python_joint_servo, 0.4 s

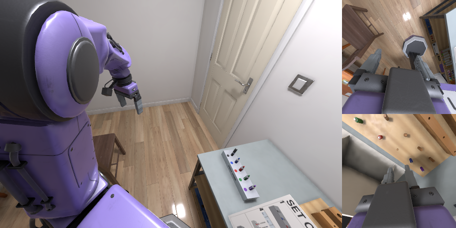R joints 60 121 99 116 -60 -81 18, 277 -561 190, 0 0 -100, 1 -100 0, 32. L joints 170 -14 -38 113 42 -81 -21, 382 411 422, 0 0 -100, 0 -100 0, 94. Torso joints 796. Base. Camera 121 42 758, 63 37 -68, 51 -86 0
right.servo_j([1.054, 2.104, 1.734, 2.032, -1.052, -1.419, 0.319])
right.gripper.move(0.032)
left.servo_j([2.961, -0.242, -0.667, 1.973, 0.728, -1.412, -0.366])
left.gripper.move(0.094)
torso.move(0.796)
base.move(0.000, 0.000, 0.000)

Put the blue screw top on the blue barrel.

right.servo_j([1.148, 2.099, 1.451, 1.862, -1.159, -1.226, -0.231])
left.servo_j([2.959, -0.242, -0.666, 1.971, 0.729, -1.411, -0.365])
